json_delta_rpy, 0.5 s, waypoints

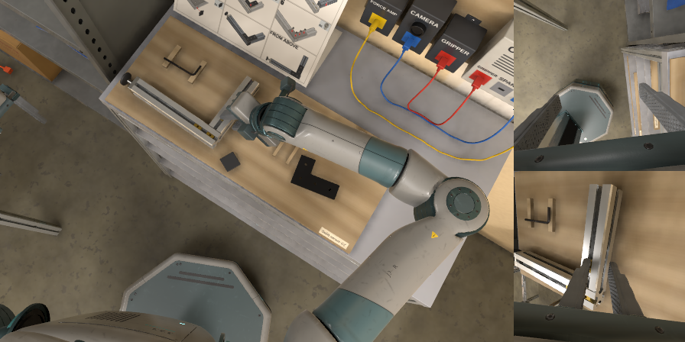R 593 -77 898, 24 48 -85, -38 -76 -53, 30. L 422 331 1040, 0 0 -100, 91 -42 0, 128. Base. Camera 240 -182 1867, 24 2 -97, 15 -99 1

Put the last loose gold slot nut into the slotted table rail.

{"right": {"position": {"x": 17.6, "y": -9.4, "z": 4.0}, "rotation": {"roll": -0.8, "pitch": 0.3, "yaw": 0.0}}, "left": {"position": {"x": 0.0, "y": -0.1, "z": 0.2}}, "base": {"forward": -0.2, "left": 0.2, "turn_left": 0.0}}
